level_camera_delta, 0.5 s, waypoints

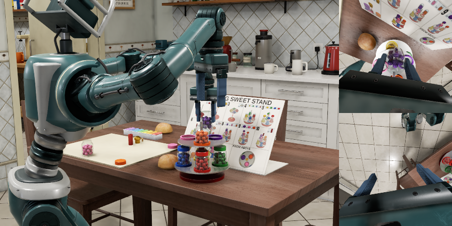R 104 204 1289, -1 100 0, -37 0 93, 110. L 132 370 1851, 1 100 0, 90 -1 -43, 49. Base. Camera 575, 0 18 98, 100 2 0

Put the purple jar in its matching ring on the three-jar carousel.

R500500500 L528496451500499500491 B500500500
